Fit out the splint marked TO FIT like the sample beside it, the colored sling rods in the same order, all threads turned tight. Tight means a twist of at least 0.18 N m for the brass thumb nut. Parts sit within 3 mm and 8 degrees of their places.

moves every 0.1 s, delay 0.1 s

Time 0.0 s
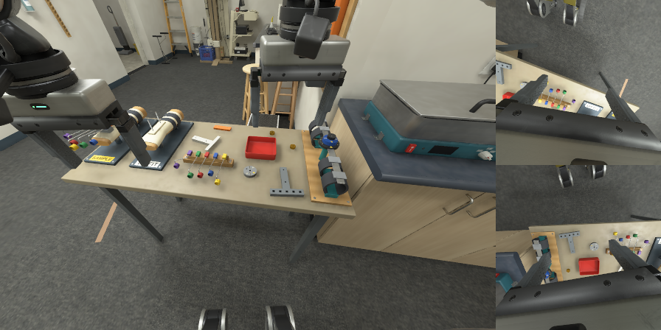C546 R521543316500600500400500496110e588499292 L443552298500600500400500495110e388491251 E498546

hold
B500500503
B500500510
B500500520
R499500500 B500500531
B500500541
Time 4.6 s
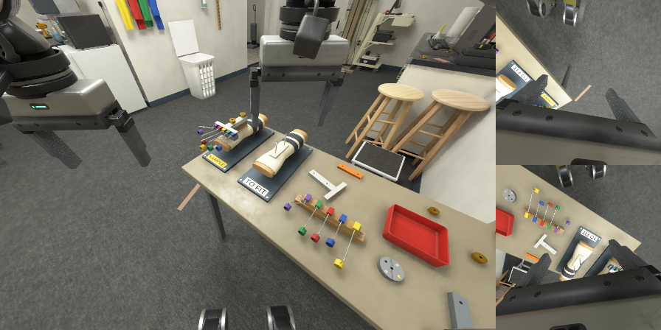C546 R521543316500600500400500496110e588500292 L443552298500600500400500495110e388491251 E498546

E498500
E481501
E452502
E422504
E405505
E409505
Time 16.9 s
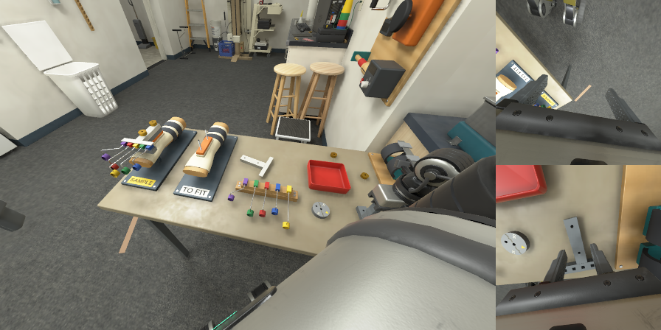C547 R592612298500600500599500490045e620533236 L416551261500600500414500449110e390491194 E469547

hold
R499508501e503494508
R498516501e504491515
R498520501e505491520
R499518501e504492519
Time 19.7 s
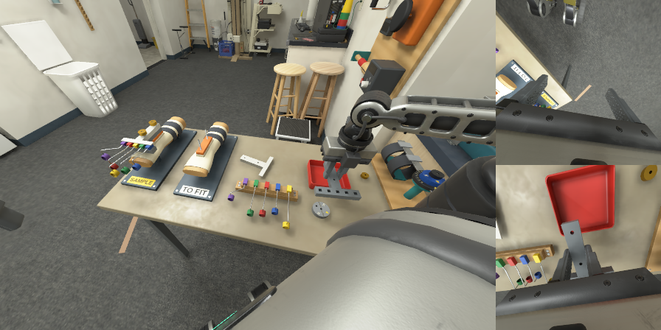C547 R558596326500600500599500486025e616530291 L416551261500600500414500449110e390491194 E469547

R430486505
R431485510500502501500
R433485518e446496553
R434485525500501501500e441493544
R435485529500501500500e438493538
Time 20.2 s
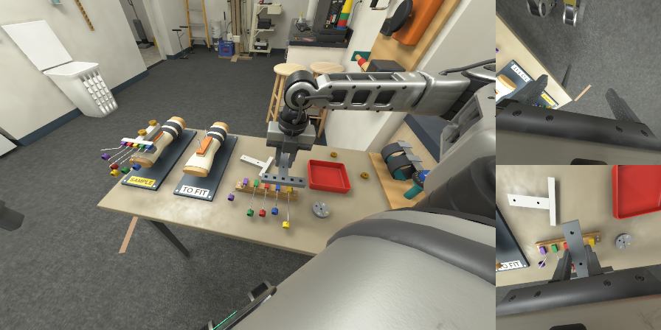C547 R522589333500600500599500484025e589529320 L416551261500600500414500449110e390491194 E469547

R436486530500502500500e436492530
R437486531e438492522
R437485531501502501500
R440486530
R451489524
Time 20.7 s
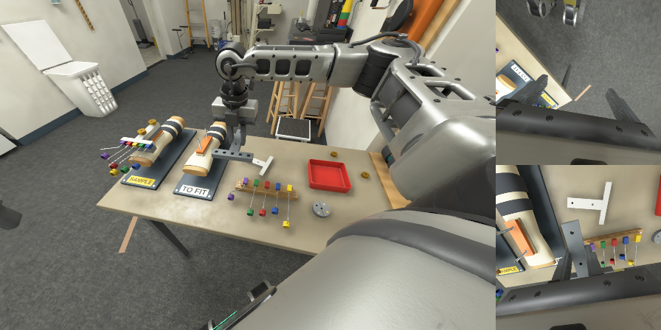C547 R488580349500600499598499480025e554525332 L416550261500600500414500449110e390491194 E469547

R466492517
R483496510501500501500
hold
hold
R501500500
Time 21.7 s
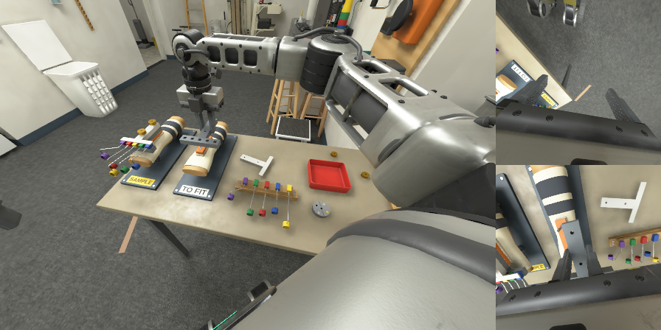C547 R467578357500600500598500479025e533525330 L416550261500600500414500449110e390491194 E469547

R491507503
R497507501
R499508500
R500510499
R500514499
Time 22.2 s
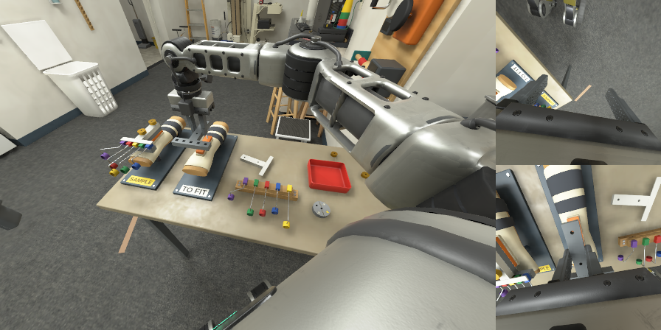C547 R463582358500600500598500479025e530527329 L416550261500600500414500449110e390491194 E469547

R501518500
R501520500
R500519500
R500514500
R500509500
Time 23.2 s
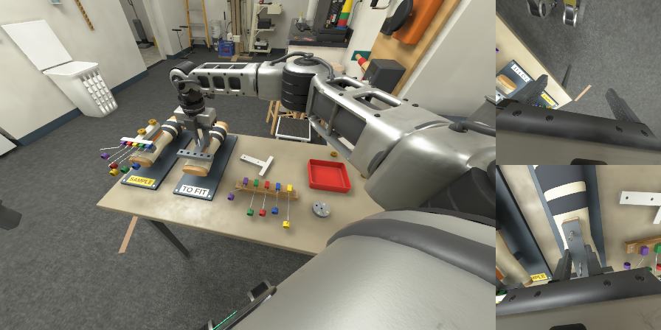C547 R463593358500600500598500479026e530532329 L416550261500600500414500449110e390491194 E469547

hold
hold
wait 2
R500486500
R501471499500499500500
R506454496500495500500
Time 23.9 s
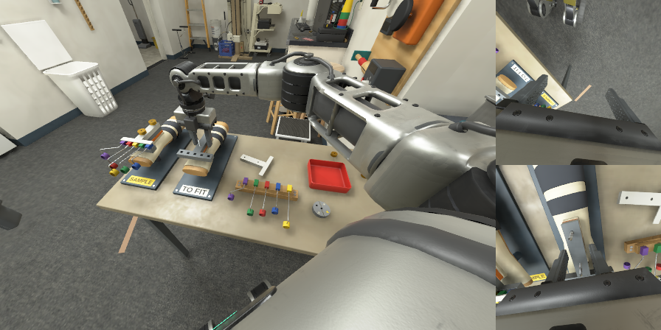C547 R463590358500600500598500479040e530529329 L416550261500600500414500449110e390491194 E469547

R513448490500488499494
R526467482500474499500
R538497474499462499500
R542522472499456499500
R540535472500455499500
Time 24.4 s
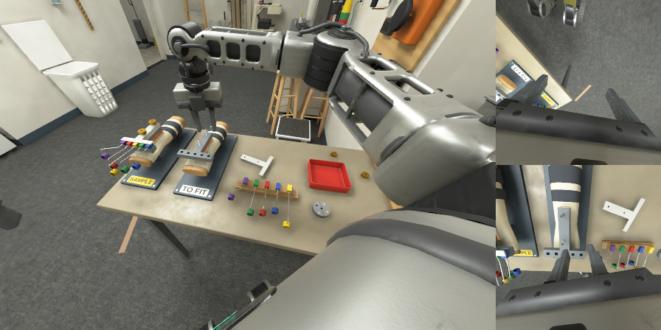C547 R476576349501600501598499522034e548525332 L416550261500600500414500449110e390491194 E469547

R538541473500455499500
R537541473500455499500e537513496
R537541473500455499500
R536539474500457499500
R529531480500465499500
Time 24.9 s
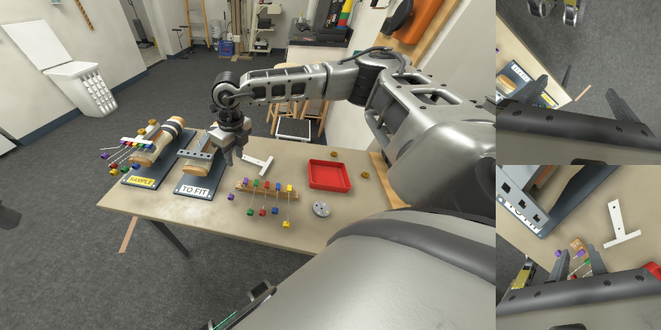C547 R496597335501600502549497587034e569533329 L416550261500600500414500449110e390491194 E469547

R520521486500475500500
R510511493500487500500
hold
hold
R500500500
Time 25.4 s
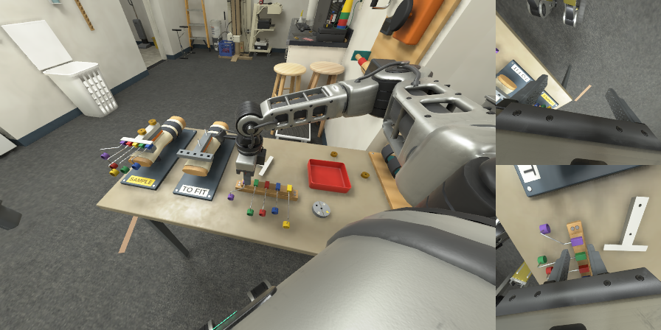C547 R503605330500600503520497598034e574535328 L416550261500600500414500449110e390491194 E469547

R500501500
R501509500
R501517501
R500515501
R500509501
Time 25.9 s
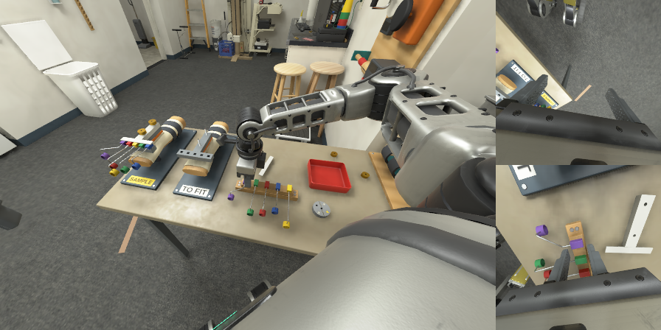C547 R503610330501600503521497598034e573537327 L416550261500600500414500449110e390491194 E469547

hold
R500501500
hold
R500500500500500500476
hold
hold
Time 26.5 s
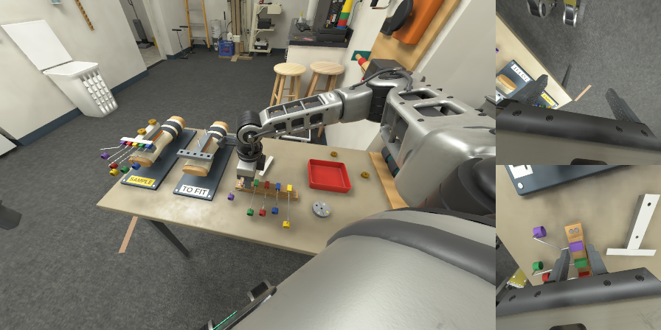C547 R504611330501600503521497598022e573537328 L416550261500600500414500449110e390491194 E469547

hold
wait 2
R500496500
R499490500
R498474500
R493459500
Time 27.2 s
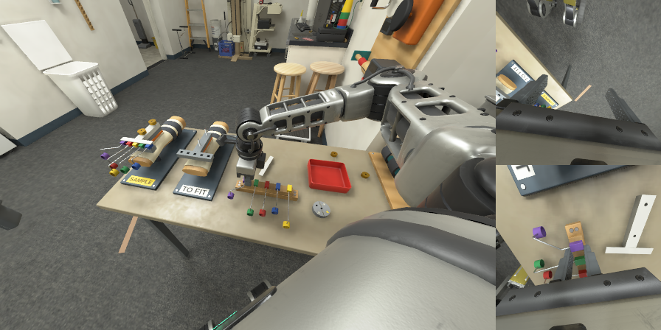C547 R503606330501600503521497598022e573535328 L416550261500600500414500449110e390491194 E469547

R480452504e484479506
R465454508e467480511
R451463513e453484511
R444474515e445489508 Le500501500
R440481517e440492504
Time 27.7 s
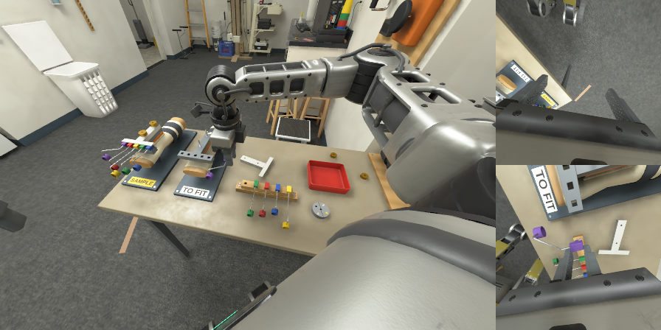C547 R483586335501600502521497598022e555528332 L416552261500600500414500449110e390491194 E469547

R439484518500500500500e439493498
R438488518500500501500
R442495517
R458506512
R477516507
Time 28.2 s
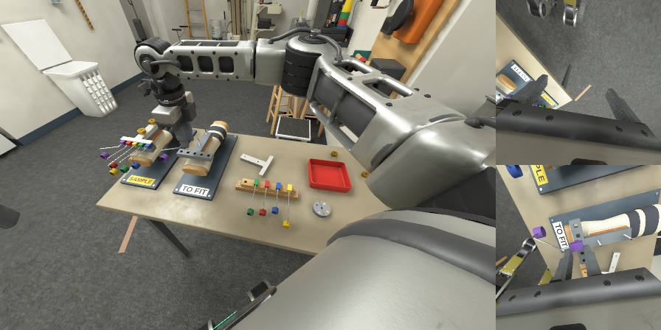C547 R454580343501600502521498598022e525525328 L416550261500600500414500449110e390491194 E469547

R492514504500500501500
R499506502
hold
hold
R500503501501500500500
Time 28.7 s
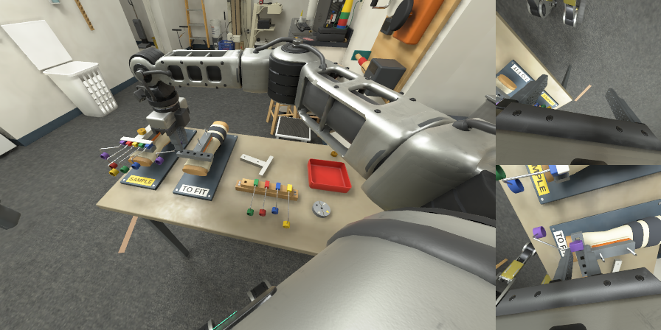C547 R452584344500600502521498598022e522527327 L416550261500600500414500449110e390491194 E469547

R500505501
R500506501
R500507500
R500508500
R500509500
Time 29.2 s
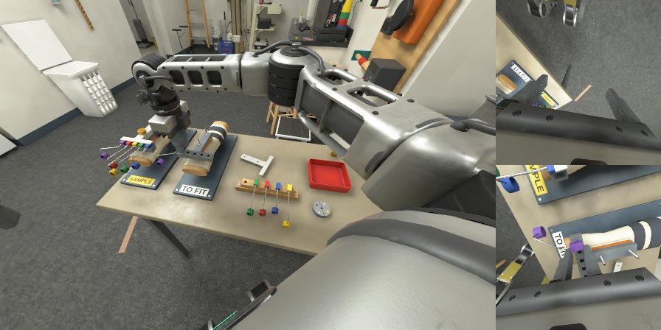C547 R452587344500600502521498598022e522528327 L416550261500600500414500449110e390491194 E469547

R500507501
R500505501
R500503500
hold
R500500500
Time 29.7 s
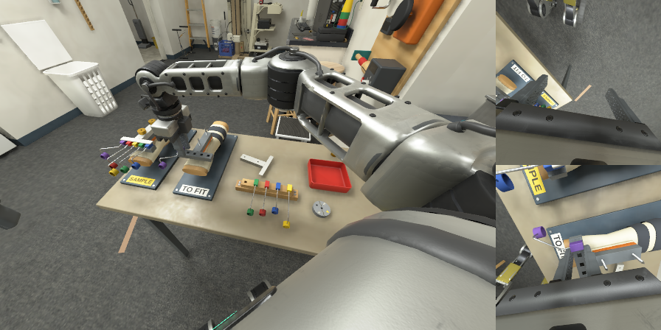C547 R452589344500600503521497598022e522530327 L416550261500600500414500449110e390491194 E469547

hold
R500500500500500500512
R500500500
hold
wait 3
R500487500
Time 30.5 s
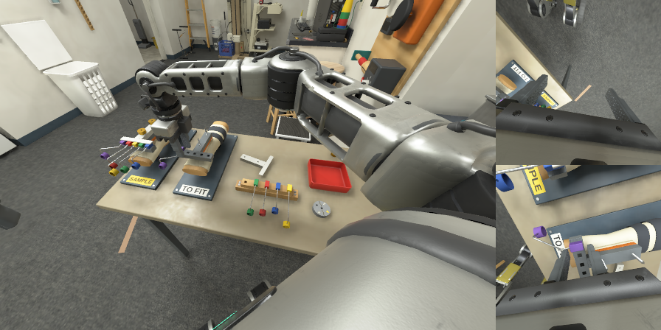C547 R452589344500600503521497598034e522530327 L416550261500600500414500449110e390491194 E469547

R504477498
R522480493
R543493488
R556507486
R560518484500500499500
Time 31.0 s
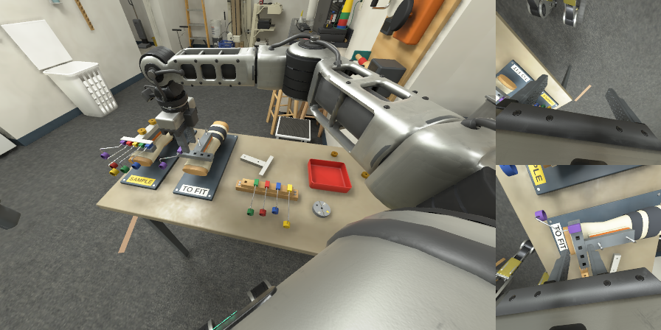C547 R464583341500600503521497598034e539526331 L416550261500600500414500449110e390491194 E469547

R561524483
R561524483
R562524483
R562524484
R561525484
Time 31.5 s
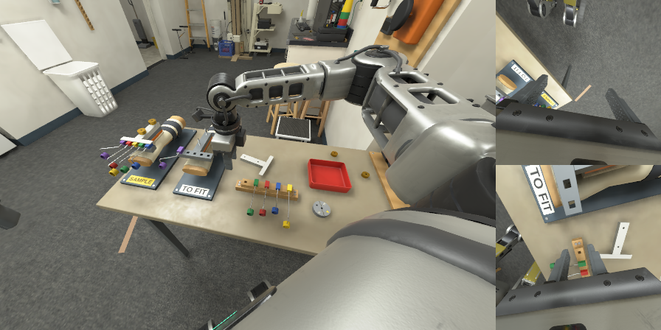C547 R496595332500600503521497598034e571531329 L416550261500600500414500449110e390491194 E469547

R558523484
R547518487
R533513491
R516507496
hold
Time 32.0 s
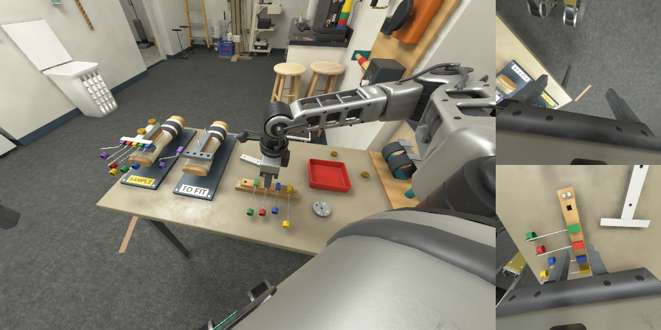C547 R521604326500600503521497598034e591534319 L416550261500600500414500449110e390491194 E469547

R500500500
hold
R500501500
R500508501
R500516501500501500500
R500515501e497502502
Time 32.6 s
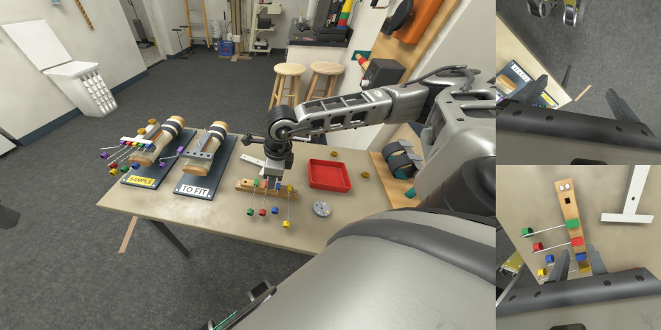C547 R521607326501600503521497598034e590535319 L416550261500600500414500449110e390491194 E469547

R501509500e499499501
R500503500
hold
hold
R500500500500500500476
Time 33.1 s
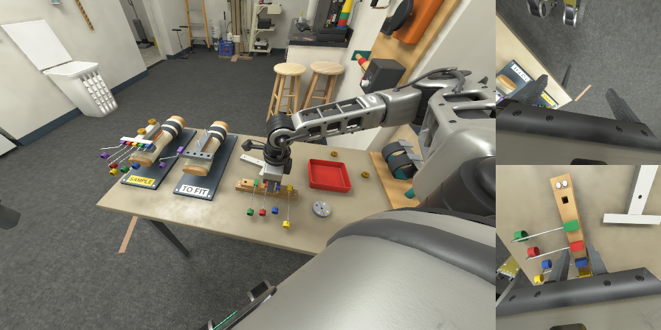C547 R521610326501600503522497598034e590535320 L416550261500600500414500449110e390491194 E469547

hold
hold
hold
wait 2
R500496500
R499489500
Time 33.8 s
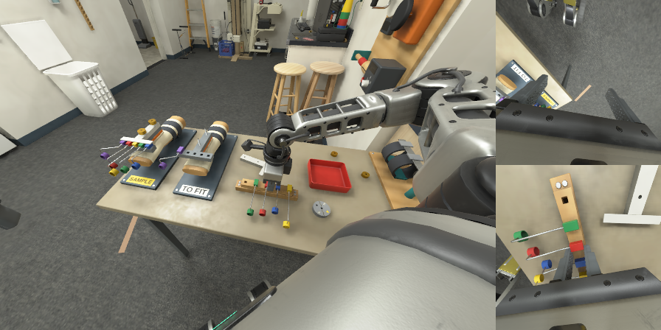C547 R521610326501600503522497598022e590535319 L416550261500600500414500449110e390491194 E469547

R496470500
R489453502
R471450507
R451458512
R438472516e438487527
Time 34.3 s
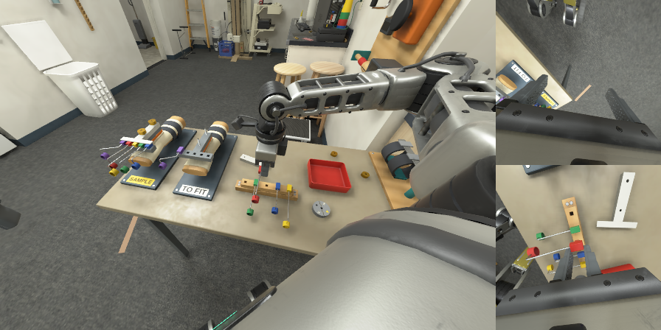C547 R509589329501600503522497598022e581529325 L416550261500600500414500449110e390491194 E469547

R433482518499499500500e432490522
R431489519e432493515
R430491520
R430491520
R433492519
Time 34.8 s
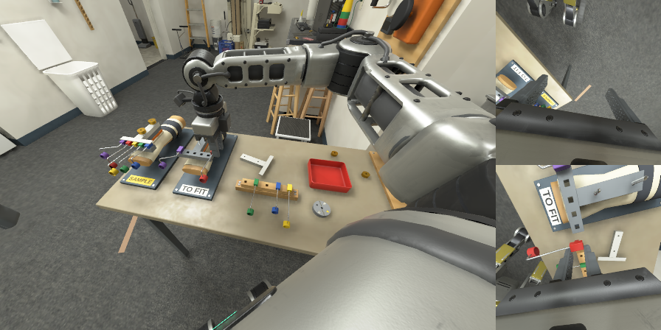C547 R473582338502600501521498598022e544525332 L416550261500600500414500449110e390490194 E469547

R449501514
R469509510
R487509506
R496504503
R500501501500500500500
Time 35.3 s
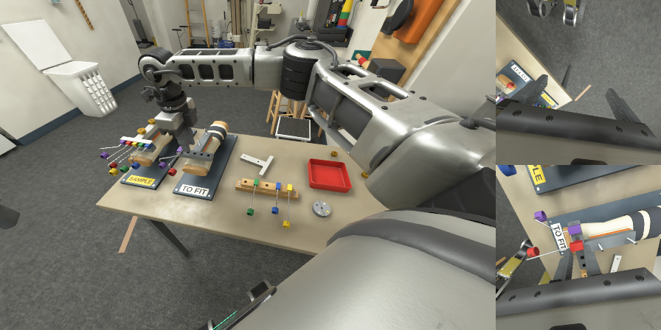C547 R457583343501600502521498598022e528526329 L416550261500600500414500449110e390491194 E469547

hold
hold
R500502501501500500500
R500504501
R500506501501500501500
R500507500
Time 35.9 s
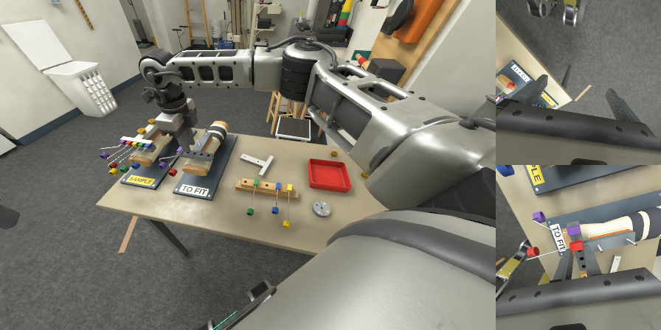C547 R457584343501600503521497598022e528527329 L416550261500600500414500449110e390491194 E469547

R500508500
R500509500
R500509501
R500506501
hold
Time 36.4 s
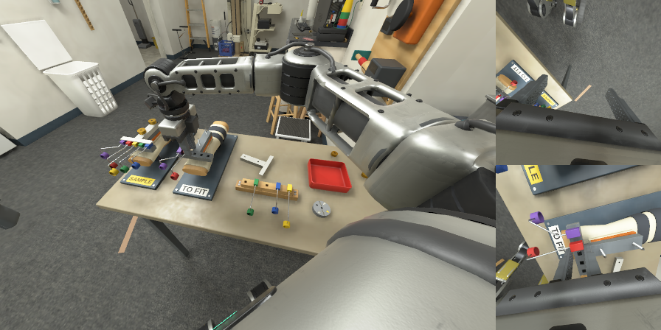C547 R457589343500600503521497598022e528529329 L416550261500600500414500449110e390491194 E469547

hold
hold
R500500500500500500512
hold
hold
hold
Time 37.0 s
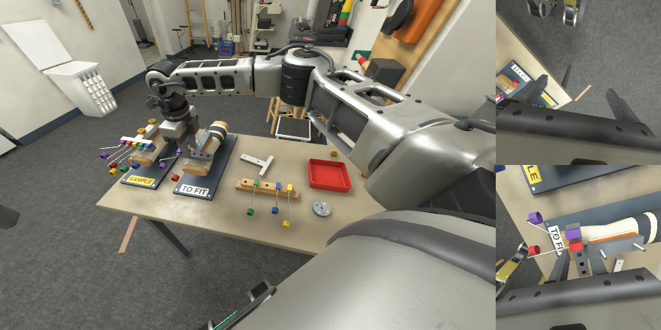C547 R457589343500600503521497598034e528529329 L416550261500600500414500449110e390491194 E469547

hold
hold
R501488500
R506477498
R525478493
R546488487
